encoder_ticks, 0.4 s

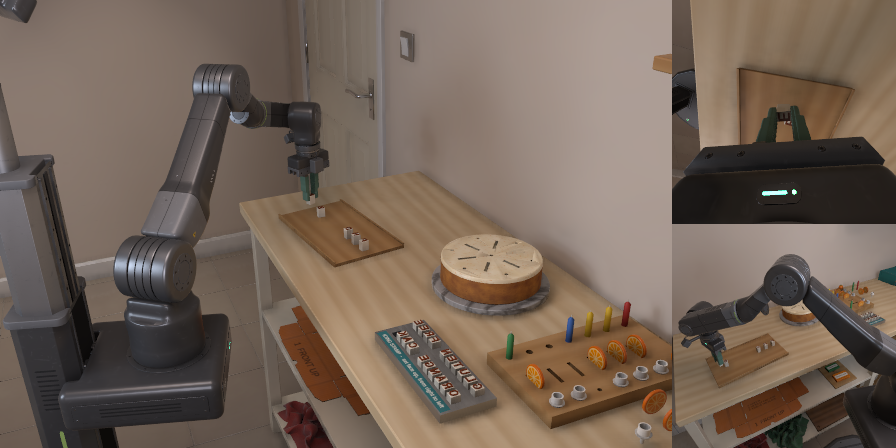R joints -68 59 48 0 73 120, 371 604 69, 0 0 -100, 78 62 0, 19. Torso joints 466. Base. Camera 340 -1179 802, 5 91 -42, 100 -7 -4
1272,2724,2591,2050,2876,3411,19,466,0,0,2048

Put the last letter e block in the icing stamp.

1331,2613,2777,2050,2802,3378,12,466,0,0,2048
